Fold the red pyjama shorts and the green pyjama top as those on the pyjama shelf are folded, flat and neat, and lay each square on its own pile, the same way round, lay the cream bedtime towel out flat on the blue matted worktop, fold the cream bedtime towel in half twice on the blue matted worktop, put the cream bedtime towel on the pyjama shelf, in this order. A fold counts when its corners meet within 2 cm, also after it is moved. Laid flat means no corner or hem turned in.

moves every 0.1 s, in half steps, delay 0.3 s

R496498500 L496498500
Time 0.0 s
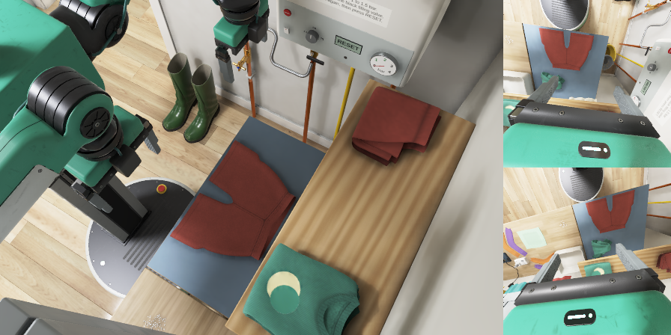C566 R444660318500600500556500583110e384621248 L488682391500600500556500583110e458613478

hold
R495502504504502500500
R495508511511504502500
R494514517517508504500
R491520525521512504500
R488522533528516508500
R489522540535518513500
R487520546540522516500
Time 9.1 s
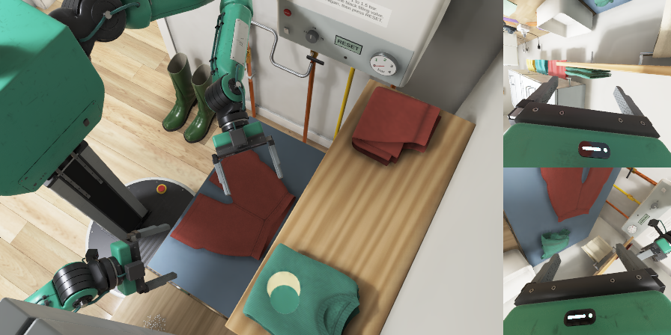C566 R441748308575551543494441581110e321736237 L491721337528527408596490527110e478711480

hold
B500502505
B499508517
B497515534
B495522549
B494527560
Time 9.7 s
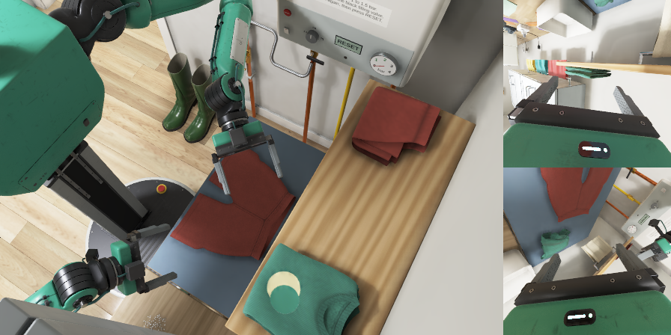C566 R441748308575551543493441581110e322736237 L491721337529527408596490527110e477711481

B494530566
B494531568
B494529565
B494525559
L493498496 B496520546
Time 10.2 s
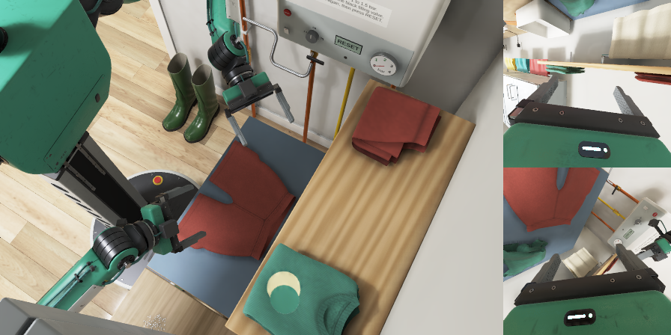C566 R457748337565551556479441578110e353736245 L500721375545527415589490544110e460711513

B498514531
B499506514
hold
hold
hold
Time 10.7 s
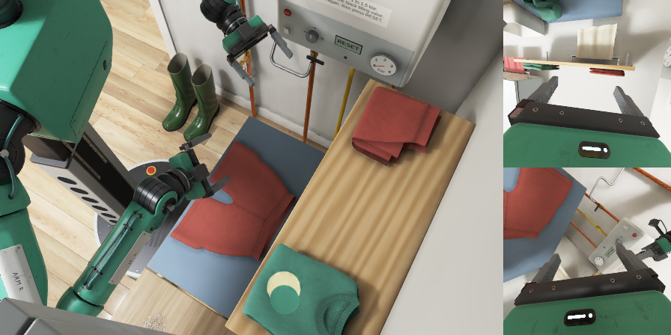C566 R467748369553551567464442573110e382736258 L502721415561527425579490561110e437711542

hold
hold
hold
hold
hold
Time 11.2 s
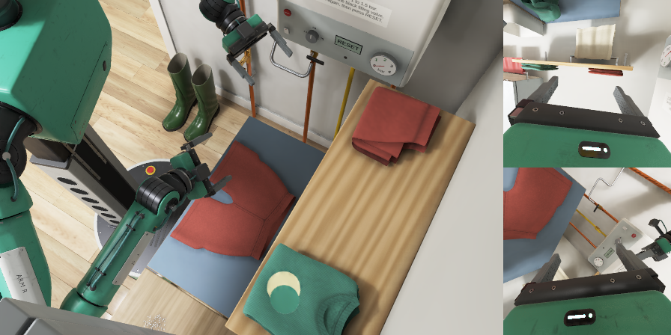C566 R467748369553551568464441572110e383736258 L502721414561527426579490561110e436711542

R508512472494508510496 L484514499507498512497
R519524448487514520492 L471530505512494522494
R524530437485516524500 L465536506514492526500
R523530439485516524496 L464538501516492527497
R522530440485518524500 L462538497516494527500
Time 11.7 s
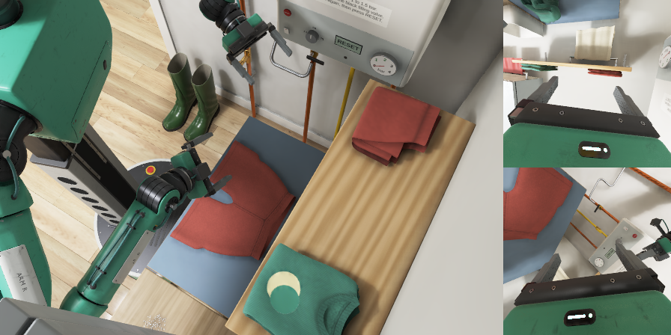C566 R469750366553556564470442576102e384734257 L500723415560533427578493562104e437710542

R520528442485518524496 L461538494516494527497
R519528444485518524500 L460538491516494527500
R517528447485516524496 L460536489517494525497
R519528448485516524500 L459536486516494527500
R518526450485516524496 L460538481516492527497
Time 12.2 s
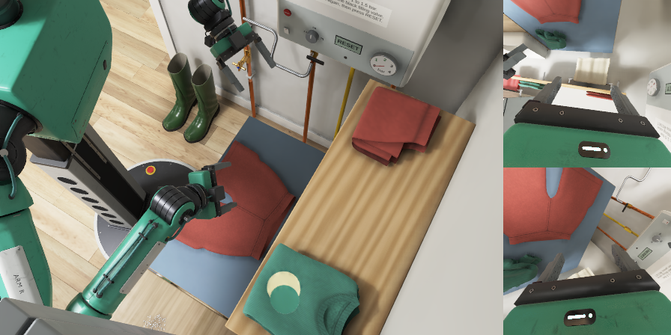C566 R475758351548573549492448585094e387731255 L492733415555554436575502566098e440712540

R516526453485518524500 L461538480516492527500
R515526458484518525496 L462536478516494527497
R513526461484516525500 L461536475516494527500
R511526464485516524496 L460536474516492527497
R509526468485518524500 L459536471517492525500e539530435
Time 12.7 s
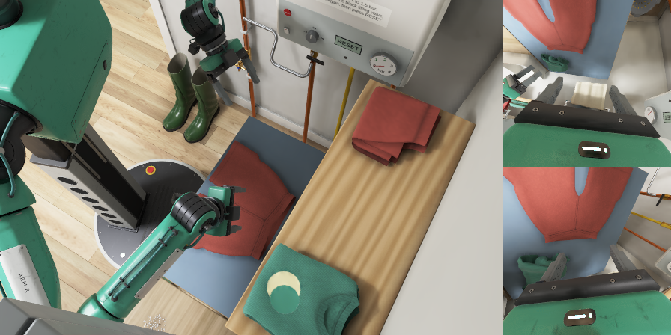C566 R480765338536588532516461591086e393729256 L482744410543575449569510572092e449721529

R508522469483518523496 L463536469517494525497
R507522474483516523500 L465536466516494527500
R505524477485516524496 L465536466516494527497
R502524482485516524500 L464536463516494527500
R501522487486516522497 L467536462515494524496
